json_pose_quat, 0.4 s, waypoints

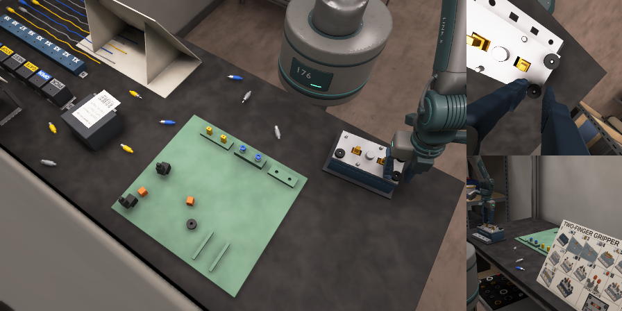R 440 364 92, -3 13 -99, -30 94 14, 30. Base. Camera 948 195 810, -41 -27 -87, -53 85 -1
{"arm": {"position": [0.440, 0.364, 0.092], "rotation": [0.006, 0.152, -0.986, -0.069], "gripper": 0.030}, "base": [0.000, 0.000, 0.000]}

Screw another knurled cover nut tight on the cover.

{"arm": {"position": [0.429, 0.353, 0.092], "rotation": [0.039, 0.584, -0.809, -0.057], "gripper": 0.033}, "base": [0.001, 0.000, 0.000]}
